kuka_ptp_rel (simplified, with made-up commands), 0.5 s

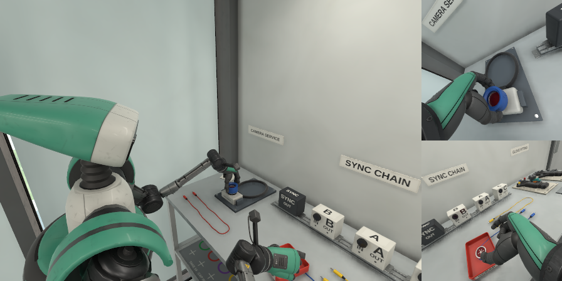R joints 63 68 -82 135 7 -67 148, 486 -155 134, 55 53 -64, 70 -72 1, 42, tips 15 8 124, 15 85 126, 7 44 74, -10 40 66, -22 39 59. L joints 31 23 -8 97 7 -89 33, 575 313 83, 1 -1 -100, -90 -44 0, 61, tips 15 -9 124, 24 -84 126, 7 -85 126, -10 -40 62, -22 -39 56. Torso joints 295. Base. Camera 66 -549 714, 40 85 -36, 90 -44 -4

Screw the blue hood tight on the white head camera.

R: PTP_REL {A1 0.01, A2 -0.05, A3 0.00, A4 0.01, A5 0.00, A6 -0.06, A7 -0.01}
R: GRIP(41.7)
L: PTP_REL {A1 13.62, A2 -14.46, A3 -1.77, A4 -21.52, A5 -30.55, A6 -21.37, A7 42.93}
L: GRIP(60.1)
L: SET_thumb({thumb_x 0.1, thumb_y -1.1, thumb_z 0.0})
L: SET_ring({ring_x 0.1, ring_y 0.3, ring_z 3.1})
L: SET_little({little_x 0.8, little_y 0.3, little_z 2.4})
